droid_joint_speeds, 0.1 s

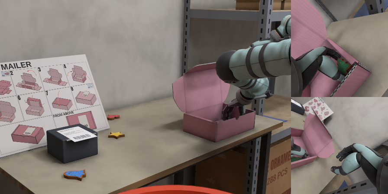R joints 90 83 -83 110 89 -38 43, 561 -229 230, 15 16 -98, 89 41 20, 29, tips 13 18 104, 18 60 105, 3 60 105. L joints 85 14 -89 74 62 -73 106, 537 -90 16, 0 0 -100, -98 18 0, 67, tips 13 0 105, 18 -79 106, 4 -79 106. Torso joints 238. Base. Camera -271 1108 471, 72 -65 -25, -67 -74 1

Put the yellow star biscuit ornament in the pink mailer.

[-0.01, -0.01, 0.00, 0.00, -0.02, 0.01, 0.01, 0.64, 0.000, 0.000, 0.000, 0.000, 0.000, 0.000, 0.000, 0.000, 0.000, 0.23, 0.15, 0.02, 0.26, 0.27, -0.16, 0.08, 0.17, 0.000, 0.000, 0.000, 0.000, 0.000, 0.000, 0.000, 0.000, 0.000, 0.004, 0.000, 0.000, 0.00]
